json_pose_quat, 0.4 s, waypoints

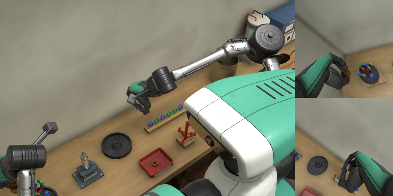R 479 -13 184, 2 -1 -100, 100 2 2, 9, tips 17 30 106, 18 62 108, 7 44 67, -10 42 60, -21 40 54. L 399 429 252, 1 0 -100, -88 -48 -1, 22, tips 16 -27 124, 25 -63 125, 5 -65 125, -10 -43 56, -22 -42 51. Base. Camera -185 446 1020, 57 -43 -70, -60 -80 -1
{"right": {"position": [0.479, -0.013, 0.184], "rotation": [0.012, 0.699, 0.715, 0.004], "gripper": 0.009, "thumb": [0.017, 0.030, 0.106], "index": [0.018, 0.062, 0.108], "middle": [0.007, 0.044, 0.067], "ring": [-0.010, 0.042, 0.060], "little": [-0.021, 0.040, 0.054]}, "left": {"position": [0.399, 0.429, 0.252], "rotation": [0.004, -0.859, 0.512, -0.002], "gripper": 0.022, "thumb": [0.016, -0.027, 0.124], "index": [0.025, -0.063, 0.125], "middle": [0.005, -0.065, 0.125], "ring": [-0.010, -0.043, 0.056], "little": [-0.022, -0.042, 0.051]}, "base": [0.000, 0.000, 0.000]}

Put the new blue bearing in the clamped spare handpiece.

{"right": {"position": [0.474, 0.090, 0.177], "rotation": [0.012, 0.634, 0.774, 0.010], "gripper": 0.006, "thumb": [0.017, 0.032, 0.105], "index": [0.019, 0.059, 0.106], "middle": [0.007, 0.044, 0.068], "ring": [-0.010, 0.041, 0.060], "little": [-0.021, 0.041, 0.053]}, "left": {"rotation": [0.004, -0.859, 0.512, -0.003], "gripper": 0.007, "thumb": [0.017, -0.043, 0.119], "index": [0.024, -0.058, 0.123], "middle": [0.005, -0.056, 0.121], "ring": [-0.010, -0.042, 0.056]}}
